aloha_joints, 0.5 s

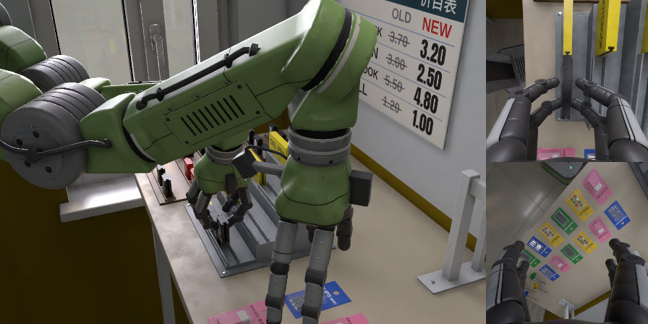R joints 49 -23 86 55 106 163 24, 337 -491 1051, 0 0 -100, 83 56 0, 126, tips 18 -74 147, 18 74 147, -18 74 147, -18 -74 147. L joints -51 23 22 53 115 138 -18, 419 -141 909, 5 27 -96, 97 -23 -1, 23, tips 19 20 146, 18 -20 147, -18 -13 145, -18 12 145. Torso joints 805. Base. Camera 30 -833 1429, 48 75 -46, 84 -55 -2
[-0.894, 0.405, 0.383, 0.926, 2.002, 2.414, -0.308, 0.19, 0.019, 0.020, 0.146, 0.018, -0.020, 0.147, -0.018, -0.013, 0.145, -0.018, 0.012, 0.145, 0.852, -0.401, 1.505, 0.955, 1.857, 2.849, 0.414, 1.00, 0.018, -0.074, 0.147, 0.018, 0.074, 0.147, -0.018, 0.074, 0.147, -0.018, -0.074, 0.147, 0.805, 0.000, 0.000, 0.000]

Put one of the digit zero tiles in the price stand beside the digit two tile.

[-0.894, 0.420, 0.340, 0.924, 2.045, 2.357, -0.260, 0.19, 0.019, 0.020, 0.146, 0.018, -0.020, 0.146, -0.018, 0.003, 0.137, -0.018, -0.004, 0.137, 0.852, -0.401, 1.505, 0.955, 1.857, 2.849, 0.414, 1.00, 0.018, -0.074, 0.147, 0.018, 0.074, 0.147, -0.018, 0.074, 0.147, -0.018, -0.074, 0.147, 0.805, 0.000, 0.000, 0.000]
